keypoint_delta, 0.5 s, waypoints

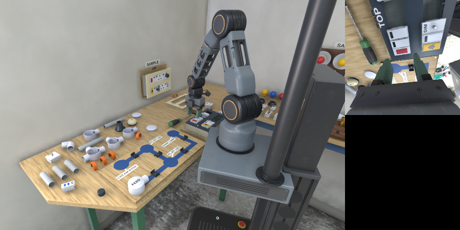R 121 511 997, 0 100 1, 76 1 -65, 50. Base. Camera 626, 0 46 89, 100 0 0

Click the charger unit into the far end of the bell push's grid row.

R500500500 B542499477
